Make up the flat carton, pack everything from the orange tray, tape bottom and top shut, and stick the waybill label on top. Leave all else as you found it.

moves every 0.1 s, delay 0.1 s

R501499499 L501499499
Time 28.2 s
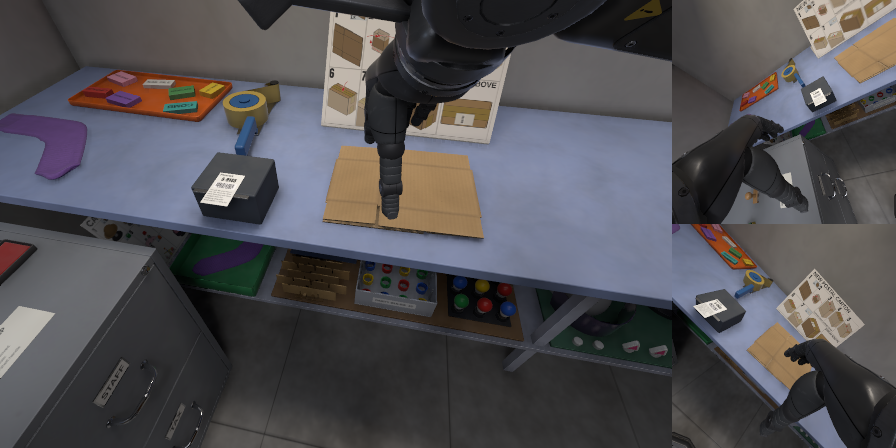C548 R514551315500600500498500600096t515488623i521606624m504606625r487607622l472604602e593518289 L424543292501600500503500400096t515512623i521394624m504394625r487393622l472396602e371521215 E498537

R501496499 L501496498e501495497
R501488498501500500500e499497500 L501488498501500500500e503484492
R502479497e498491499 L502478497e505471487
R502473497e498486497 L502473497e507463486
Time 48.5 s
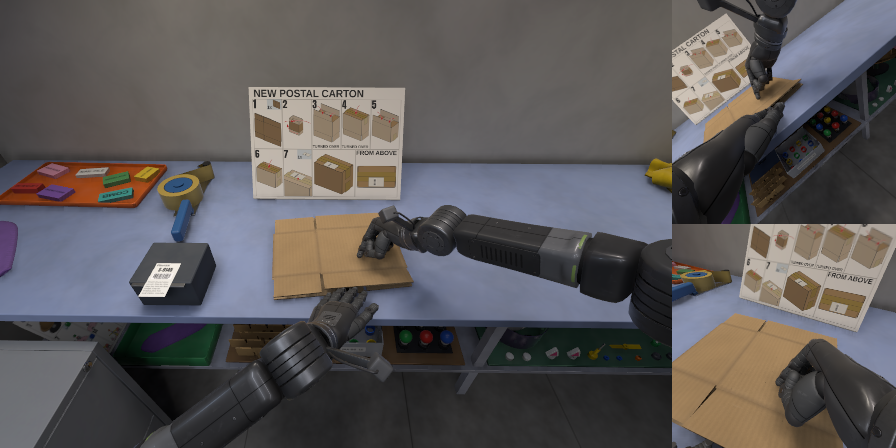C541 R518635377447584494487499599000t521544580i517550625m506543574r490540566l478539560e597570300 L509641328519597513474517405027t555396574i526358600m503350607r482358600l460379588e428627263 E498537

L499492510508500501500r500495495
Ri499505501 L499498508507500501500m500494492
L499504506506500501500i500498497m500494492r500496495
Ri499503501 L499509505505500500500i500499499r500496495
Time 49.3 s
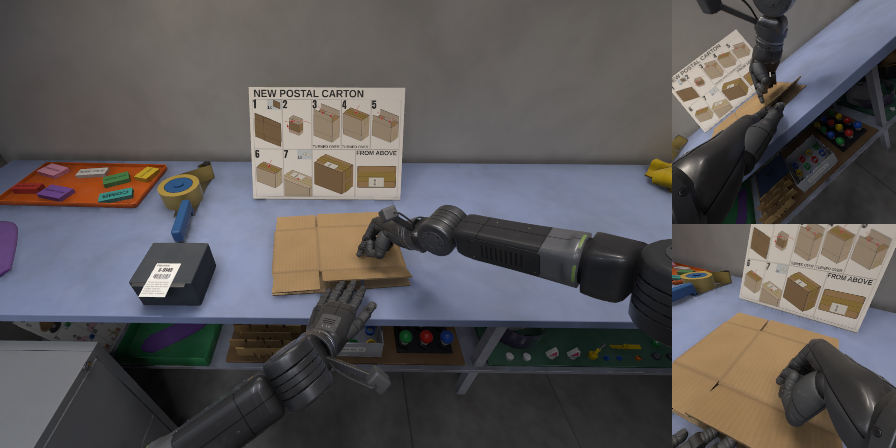C542 R517635377447584494487499599000t521544580i517551625m506543574r490540566l478539560e597570300 L509647331517596524474528407029t555396574i526358599m504348604r483354596l460379588e427629260 E498537

Ri499501500 L498507510m500500499
Ri499500500 L498506508498500500500i500500499
L499509504496500500500m500498498l500501501
L499508501i500499499r499499498l500498497
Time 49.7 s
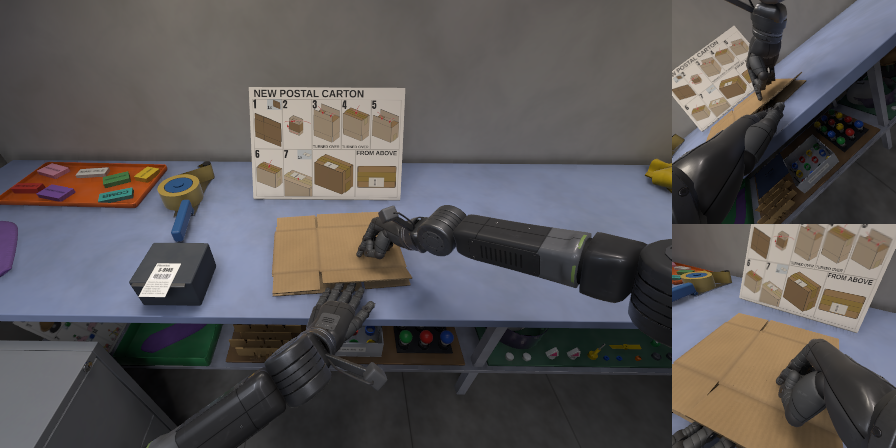C541 R518635377447584495487498599000t521544580i517551625m506543574r490540566l478539560e597571301 L509650334518596523474527407028t555396574i526360602m505345601r482353595l461379588e427628261 E498537

Ri500499500 L499507501497500500500i501496495m499500499l500498498
Ri500498499 Li501496494m498500499r500501500l499498497
Ri500497499
Ri500498500 L499504501i501497495m498502501r499500500l500499498
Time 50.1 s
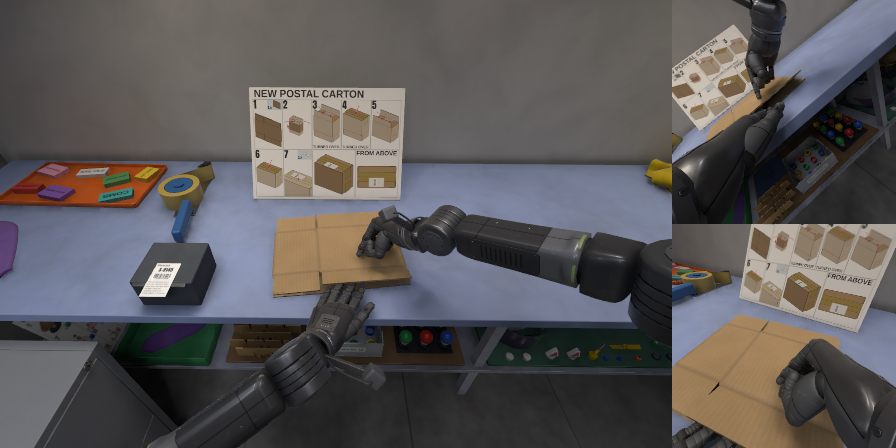C541 R518635377447584495487498599000t521544580i517551625m506543574r490540566l478539560e597570301 L509650334518595523474528407029t555396574i527359600m505345600r482354595l460378586e427629260 E498537

Ri500496499 L499501501i501497494m498502501
L499494501i500497494m498501500l499499497
Ri500496499 L497493503498501501500i500500499m498502500r500501501l499499496
L493496506500503501500m498500498r500501501
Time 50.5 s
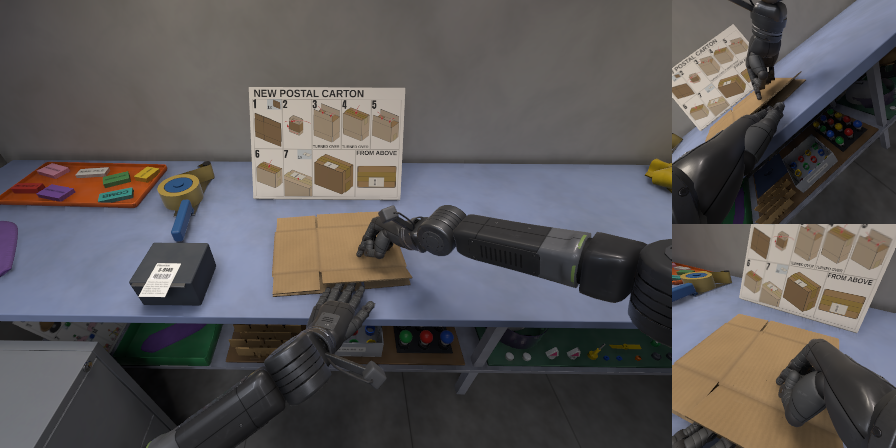C542 R517635377446584495487498599000t521544580i517550625m506543574r490540566l478539560e596570300 L508648334518596522474526407029t555396574i527358599m504346602r482355597l460377586e427628261 E498537

Ri500496499 L492502507501504500500m499498495r500501501l500499498
L494507504498502499500i500496495m499500498r500500501l500499500
Ri500496499 L497508502m498499496r500501502l500500502
Ri500497499 L498507501497499500500i499497495r500501501
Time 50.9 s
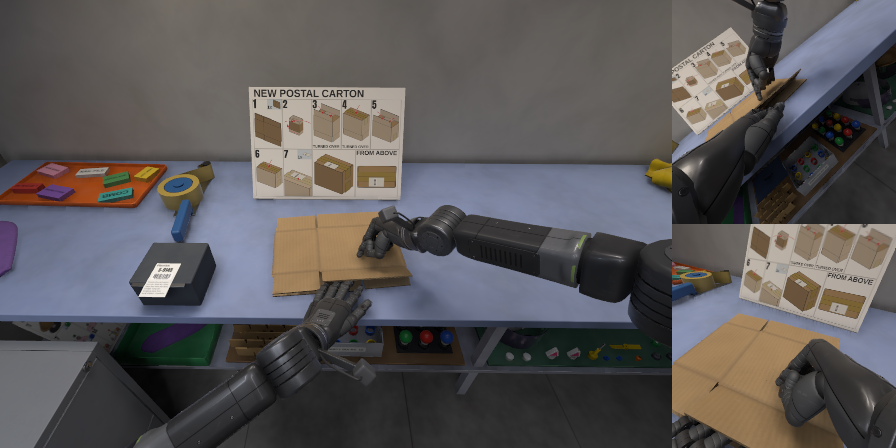C541 R518635377447584495487499599000t521544580i517548624m506543574r490540566l478539560e597571300 L507650335520596522470527409029t555396574i527358599m505347600r483354596l460376584e424627261 E498537

Li499498496m498499498
Li499498496m498499500r499502503
Li499498496l501503503
Li499498496m497500501r499504504
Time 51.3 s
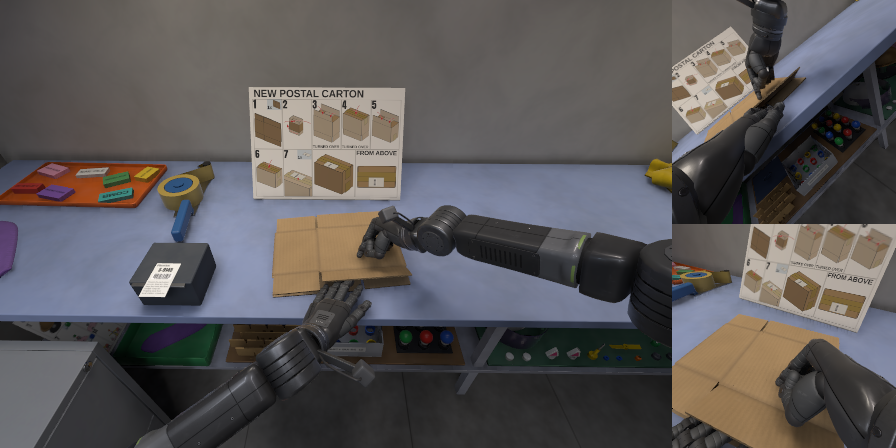C541 R518635377447584494487499599000t521544580i517548625m506543574r490540566l478539560e596571300 L507650335520595523470528409030t555396574i527357598m505346599r483353595l460377586e424627261 E498537

Li499499496m497500501r499502503l501502501
R503505497 Lm497500502l500499499
R510494498498502499500 Li500500498r499504504
R522485500499504499500 Li500501502r498503503
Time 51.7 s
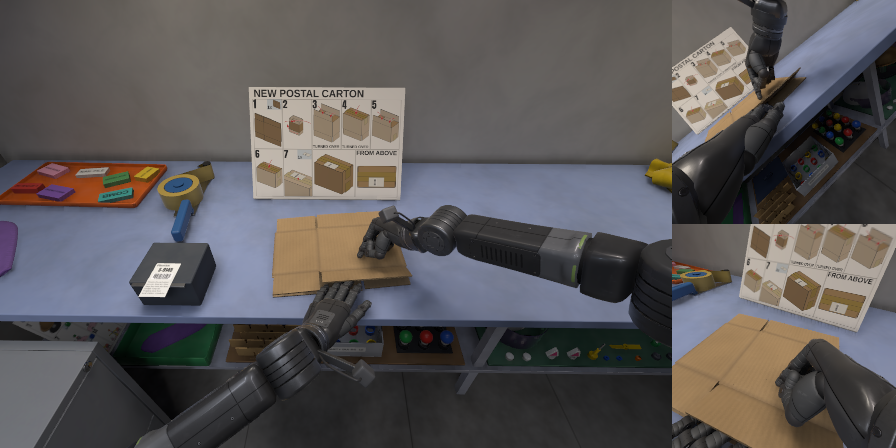C542 R520634376447585494489500599000t521544580i518546624m506543574r490540566l478539560e598570299 L507650335519595523470528409031t555396574i526356595m504344599r483353594l460376584e424627261 E498537

R536482500
R548488497i500502501 Lm497502503r499506506
R555495495 Lr499506507
R553501494e527501478 Lm498504505
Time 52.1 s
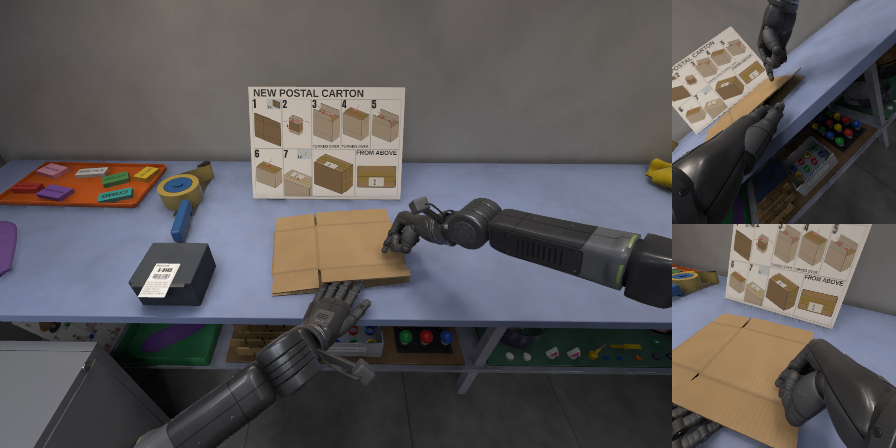C542 R540630375447585495491500600000t521544580i518547624m506543574r490540566l478539560e608568292 L507650336519595522470528409030t555396574i526357597m503344599r482353595l460377585e424627261 E498537

R539510494 Li501500501m499503504
R521515494 Lm499504505r500507507
R506517495 Li501500500m499503504r500507507
R497514496 Lm499503503r500507508
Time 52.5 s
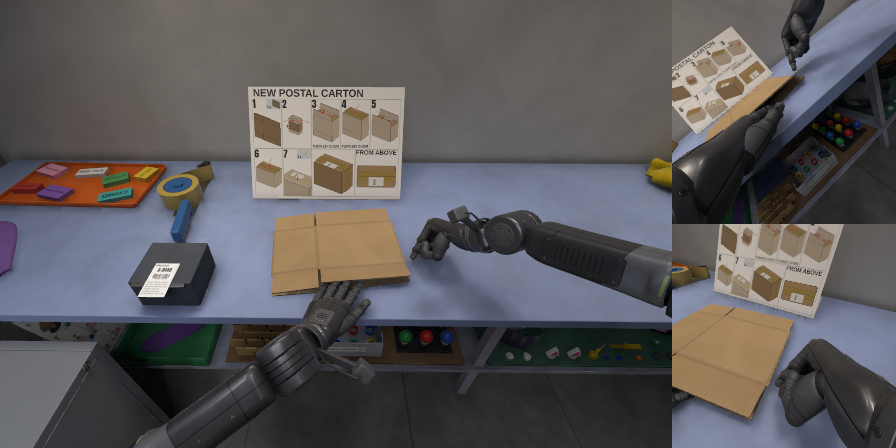C542 R548635373447585495491500600000t521544580i518547624m506543574r490540566l478539560e613570287 L507650336519595523471528409030t555396574i527357598m503345600r482354596l460377585e424627261 E498537

R489508497 Li500500499
R487502498 Lm500504504r500507508
R488496498500501500500 L498505498496500501500m500504505
R490492499 Lm500503503
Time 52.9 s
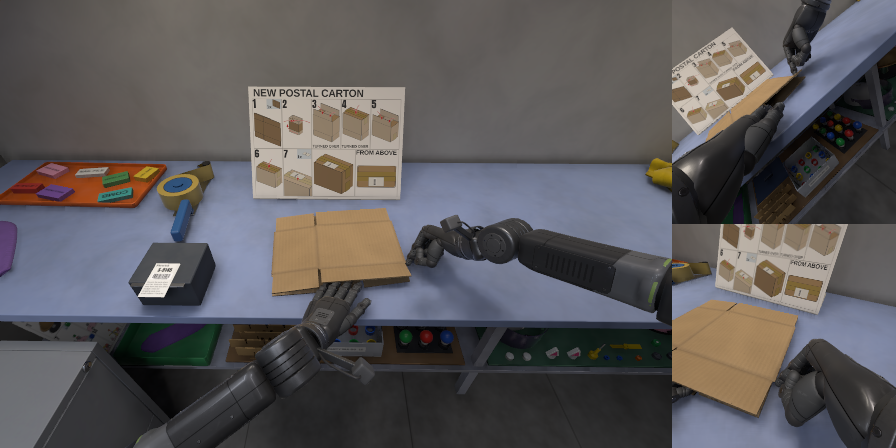C542 R544637372447585495491500600000t521544580i518547624m506543574r490540566l478539560e612571288 L507649336519595523470528409029t555396574i527357597m504347602r482355598l460377585e424627261 E498537

R490487499 Lm500504503
R490482499i499501500 Lm501503502r501506506
R488477498i499501500 Lm501502501
R485473498i500501500 Lm502502501
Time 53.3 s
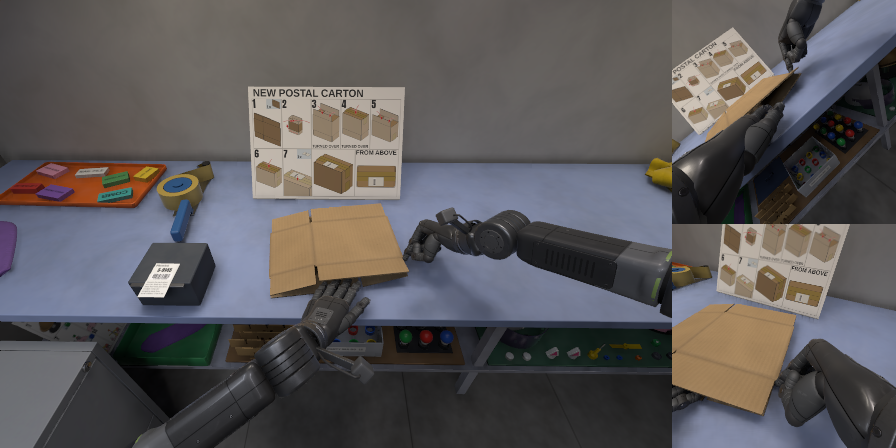C542 R542632372447585496492500600000t521544580i517547624m506543574r490540566l478539560e612567289 L506649336519595523471528409029t555396574i527357597m502347603r481356598l460377585e423627261 E498537

R478471497i499502501e497484505 Lm502502500r502505505
R472471496e493483509 Lm503501499
R466474496i499503501 Lm503500498e499497505
R464479496i499502501 Lm503501499r503505506
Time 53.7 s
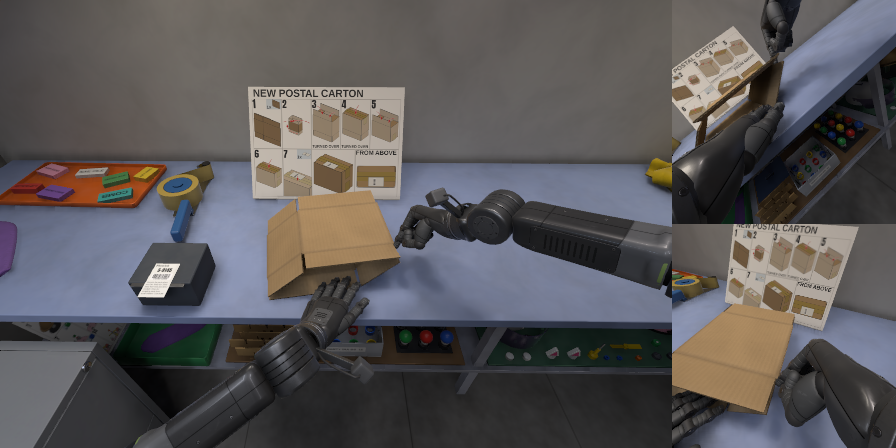C542 R532620372447585496492500600000t521544580i517548624m506543574r490540566l478539560e610561292 L506650336519595523472528408030t555396574i527357597m504346600r480355597l460377585e423627261 E498537

R460485495 Lm502499498
R458492495 Lm501498497r505506507
R458496496i500501500 Lm501502503
R460501496 Lm499502504
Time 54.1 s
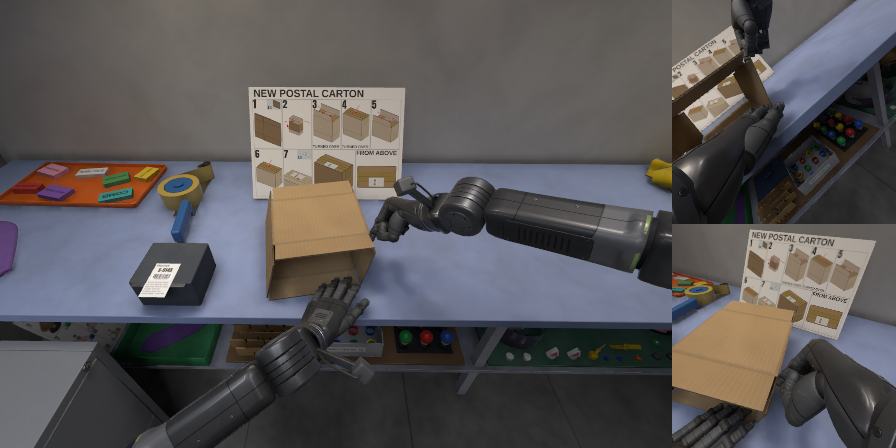C542 R517617370447585496492500600000t521544580i517547624m506543574r490540566l478539560e604560297 L506650336519596523472527408030t555396574i527357597m506346599r480354596l460377585e424627261 E498537

R464506496i499503501 Li500501501m499500502r505507508
R467510496i499505502e479506512 Lm498501503r506508508
R470514497i499505502 Li500500501m498501501
R475514498i499504501 Li500499499m498503503r506508508
